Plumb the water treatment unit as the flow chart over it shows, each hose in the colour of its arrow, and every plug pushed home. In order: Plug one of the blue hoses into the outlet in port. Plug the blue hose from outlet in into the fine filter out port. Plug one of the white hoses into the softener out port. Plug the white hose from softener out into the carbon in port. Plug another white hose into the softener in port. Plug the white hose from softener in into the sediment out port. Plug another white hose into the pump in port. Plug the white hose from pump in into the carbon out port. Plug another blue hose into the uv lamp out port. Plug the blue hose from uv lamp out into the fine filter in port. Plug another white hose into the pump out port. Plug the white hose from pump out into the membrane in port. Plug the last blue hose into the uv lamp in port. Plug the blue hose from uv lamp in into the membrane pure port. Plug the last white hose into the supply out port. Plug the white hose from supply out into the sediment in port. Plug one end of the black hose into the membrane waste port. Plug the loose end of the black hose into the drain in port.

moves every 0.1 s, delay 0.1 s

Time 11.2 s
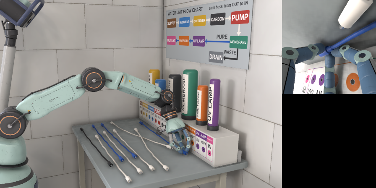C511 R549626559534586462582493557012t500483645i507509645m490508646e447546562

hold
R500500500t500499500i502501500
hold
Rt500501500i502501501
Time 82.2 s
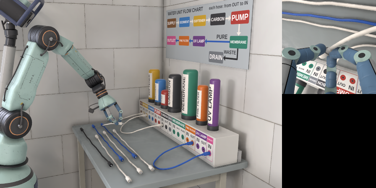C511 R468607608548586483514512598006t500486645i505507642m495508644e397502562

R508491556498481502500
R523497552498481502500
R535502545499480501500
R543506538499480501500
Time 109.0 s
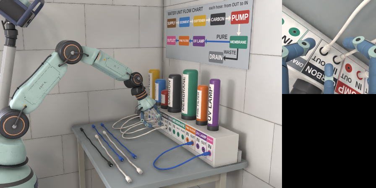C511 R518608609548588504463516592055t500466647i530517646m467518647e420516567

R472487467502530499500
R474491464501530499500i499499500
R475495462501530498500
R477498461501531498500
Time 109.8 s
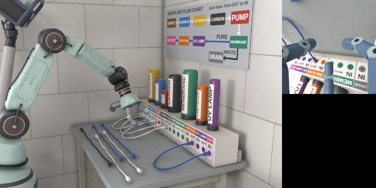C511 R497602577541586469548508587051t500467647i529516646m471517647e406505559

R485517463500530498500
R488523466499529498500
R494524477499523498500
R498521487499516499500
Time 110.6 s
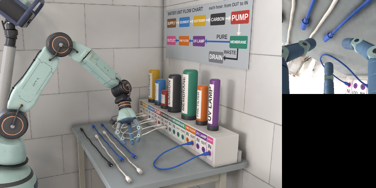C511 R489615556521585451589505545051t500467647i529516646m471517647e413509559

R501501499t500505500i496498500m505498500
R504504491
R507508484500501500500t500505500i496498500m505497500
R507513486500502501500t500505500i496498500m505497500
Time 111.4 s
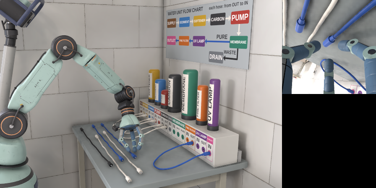C511 R492622551519585450590506543033t500476646i522513646m479512647e419512559

R500508501t500505500i496498500m505497500
R500511500t500505500i496498500m505497500
R500515500t500505500i497498500m505497499
R499513499t500505500i500499502m505497500
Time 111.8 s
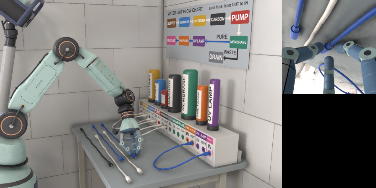C511 R492626551519585451590505543019t500482646i513509644m485509647e421514560

Rt500501500i509502505m501499500
R500508498t500514493i493492496m518489489
Rt500528482i478483481m534480471
Rt500537473i469478467m541475456
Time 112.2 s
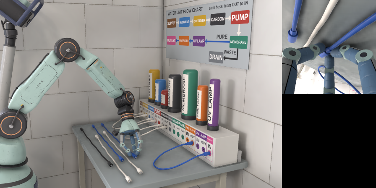C511 R492627551519585450590505543011t500484647i507508642m488508647e421515560

R501508499500500500500i470479468m535475460
Ri471479469m533475461
Rt500535475m533475462
hold
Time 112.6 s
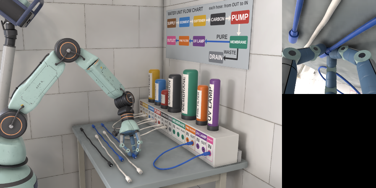C511 R492627551519584450590506543006t500486645i504507641m495509644e422515560

hold
R503492499500498500500
R505476498501495500500
R510464495501486501500t500532477i473480472m532476465
R515462492500476502500t500527482i478483479m527478473
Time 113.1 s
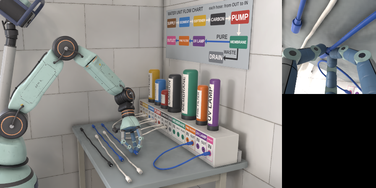C511 R494621551521585452587506549006t500486645i505507641m495509644e419513559

R524467489500471503500t500525485i480484483m524480477
R530475487499471503500t500528482i477482478m527478472
R534484485499472502500t500531479i473481474m530476467
R534491485499473502500t500534475i471479469m533474462
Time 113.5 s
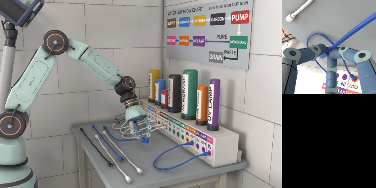C511 R505608546536586463560510580006t500486645i505507642m495509644e412507553

R532495486499475502500t500531479i473481474m530476467
R530497487499477501500t500534475i471479469m533474462
R528499488499478501500
R526501489499480501500t500531479i474481474m530476467
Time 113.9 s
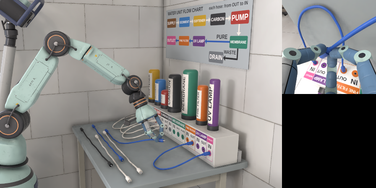C511 R519606541545586476527512595006t500486645i505507641m495509644e415508550

R525502490499481501500
R525503490499481501500t500526484i479484482m525479476
R525503491498481500500t500525485i480484483m524479477
R525504492498481500500
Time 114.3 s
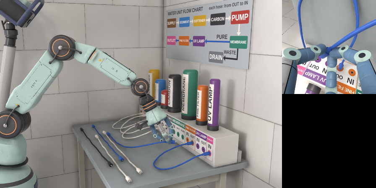C511 R530607537548587488499514599006t500486645i505507642m495509644e422512546

R526506493499481501500i480484482
R528508493499480501500
R529511495498478500500
R530513497498477499500t500529481i476482478m527478472
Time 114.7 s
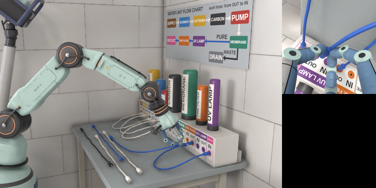C511 R542610534549587500471516594006t500486645i505507642m495509644e431519542

R526514500499480499500t500532478i473481473m530476466
R520514501499485500500t500534474i471479468m533475461
R511508501t500532477i472480472m531475465
R503503501500498499500t500527482i477483479m526478473
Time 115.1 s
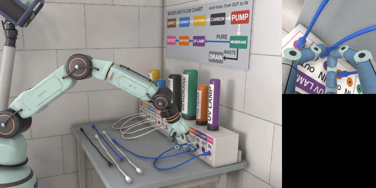C511 R552616534547587511448518583006t500487645i505507642m495509644e441530538

Rt500525485i480484483m524479477
hold
R501500500i480484482
R505500501502503500500
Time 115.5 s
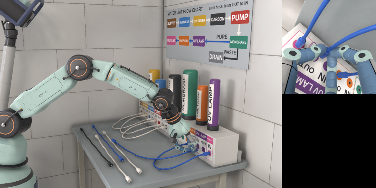C511 R552616535548587511448518583006t500486645i505507642m495509644e441531537

R508501501504507501500
R509502502504507501500
R509501503502505500500
R508500503501503500500
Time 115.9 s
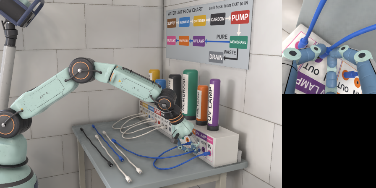C511 R556616535548587511454514588006t500486646i505507642m495509644e443534537

R507500502
R506500502
R505500502
R506500502t500529481i476482478m527478472
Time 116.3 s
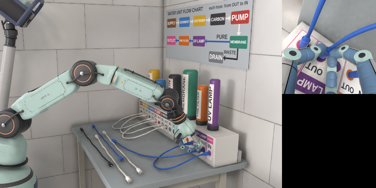C511 R558616536548587511456513589006t500486646i505507642m496509644e445537538

R507500503t500532478i473481473m530476467
R508500504t500534475i470479468m532474462
R509500504
R510500505
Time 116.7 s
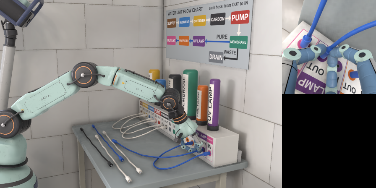C511 R559616536548587511456513589006t500486645i506506642m497509644e446538537

R511501506
R512500507
R513500508
hold
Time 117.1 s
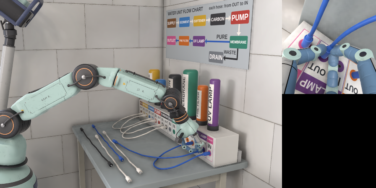C511 R560616536547588510457513589007t500487645i509506643m500510643e447540537

Ri465480466m527474464
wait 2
R510501507
R511501507
hold
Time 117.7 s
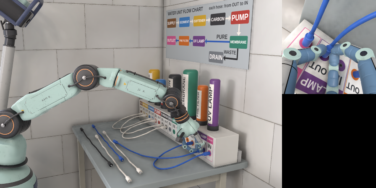C511 R561616537547588510457513589007t500487644i511506643m502510642e448541538

R511501508
hold
R510503506t500529480i462481466m520476472
Rt500529479i460481464m520477472
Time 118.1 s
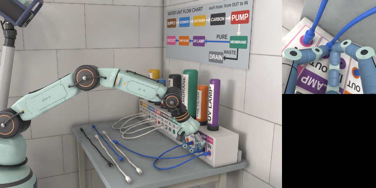C511 R561615537548587510457513589008t500490643i515504644m507508639e448541538

hold
R510504506500499499500
R509503506500502500500
R509503507499504501500
R509502508499506502500
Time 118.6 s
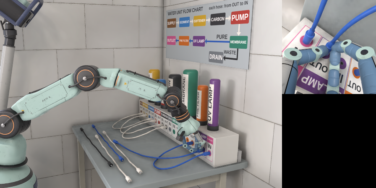C511 R562615537547588509459513590008t500490643i515504644m507508639e448542538

R509502508499507503500
R508502508499506502500t500530478i459482463
R508503507500505502500
hold
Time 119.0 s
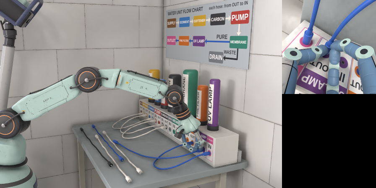C511 R562614538545589503467514593010t500489644i516502644m509506638e449543540

R509503506t500532477m518479472
R509503506500502503500
hold
hold
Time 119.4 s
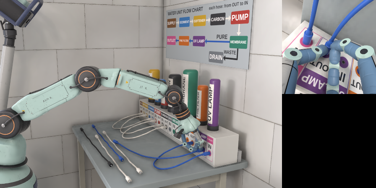C511 R562614538545589502469514594010t500489644i516502645m510506638e449543540

R504501503500501502500i458483463m518480472
R499500500500499500500t500523484i465487474m511484482
R497503499501493496500t500506496i484497493m493496499
R496505499502488491500t500492502i500507501m478505507
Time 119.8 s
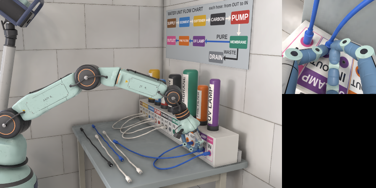C511 R561614538547588502468515594009t500489644i516502645m509505638e447540540

R496507498503485489500t500490502i504506502m477507508
R496507498502486489500t500489503i505508502m482507507
R498505497501492493500t500491502m490503503
R499501498i501502500
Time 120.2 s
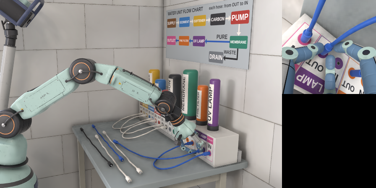C511 R560616538558580515453518587021t500480646i517508646m487510645e444534538

Rt500501500
Ri499499500
hold
hold
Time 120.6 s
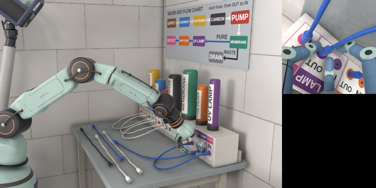C511 R560616537559579516452519586027t500478647i518511646m483511646e443534537

R500501500t500505500i496498500m503498500
Rt500505500i496497500
R499501500t500505500i496497500m503498500
Rt500501500i496497500m503497500
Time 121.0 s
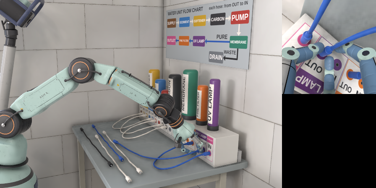C511 R560617537559579516452519586019t500482647i515509647m485509646e443534537

Ri496498500m503498501
Ri499500500m503498501
R502500500m504498500
R503500501t500515493i483490489m516490489
R504500501t500528483i467480473m530482474
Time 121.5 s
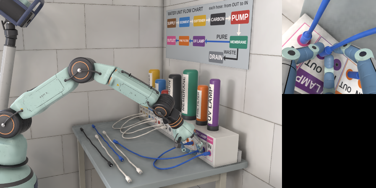C511 R560617537559579516452519586016t500482647i513508647m488507647e443534537

R505499501t500532478i464478465m534479466
R506498502t500534476i463477462m533477464
R507498503t500534475i462477460
Rm526476468
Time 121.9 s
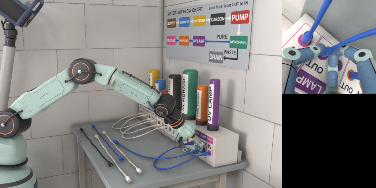C511 R561617537559579516452518586008t500485646i510507645m501509641e444535537

hold
hold
R503498502t500519489i477486483m515487486
R500498501t500500501i499500500m501500500
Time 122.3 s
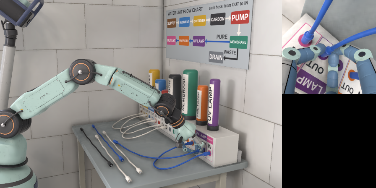C511 R561617537559579516452518586008t500485645i510506645m501509641e444535537

Rt500498500i501501500m498501500
R499498501t500496500i502502500m496502501
R492492500t500490499i509505500m485506502
R484484499500501500500t500481499i518510500m474508504
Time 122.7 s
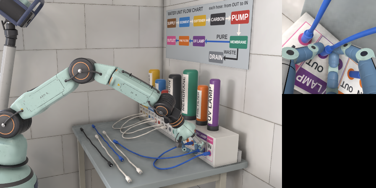C511 R560616537559579516452518586014t500481646i513508646m499510641e444534537

R477480501498505503500t500485500i515509501m477506504
R474482504497510507500t500493501i510505501m484503503
R474485507497512510500m492501502
R474487508497514511500i501500500
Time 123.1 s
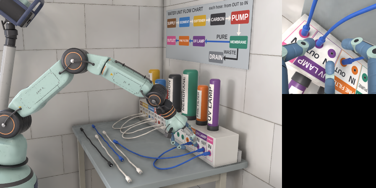C511 R550608538556583509459518590049t500466646i528516647m475516646e436525540

R473489511497516512500
R470489514497518513500
R465490518498520515500m499500500
R462491521498523516500
